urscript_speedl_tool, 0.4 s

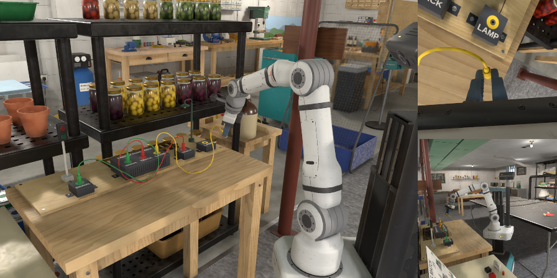R 83 478 1345, -17 92 35, 26 -30 92, 11. Base. Camera 592, 1 35 94, 100 -3 0

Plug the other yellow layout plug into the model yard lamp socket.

speedl(in_tool([0.076, 0.031, 0.037, -0.01, 0.39, 0.57]), a=5)
rq_move(254)
set_base([0.000, 0.000, 0.000])
